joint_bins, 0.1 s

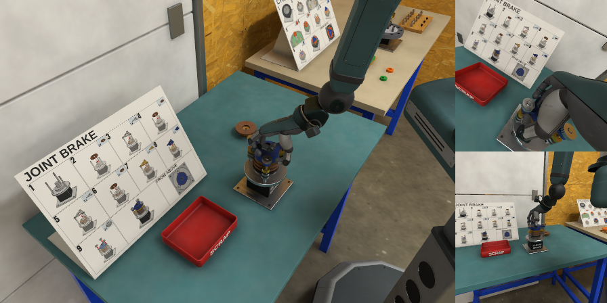R joints -74 48 125 -33 28, 165 482 154, -24 19 -95, 61 79 0, 23, tips 16 20 107, 16 74 108, 6 43 74. Torso joints 811. Base. Camera -464 642 790, 73 -7 -69, -10 -100 0

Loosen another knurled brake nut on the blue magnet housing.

128 128 128 128 128 54 128 131 127 129 124 128 128 128 128 128 128 128 128
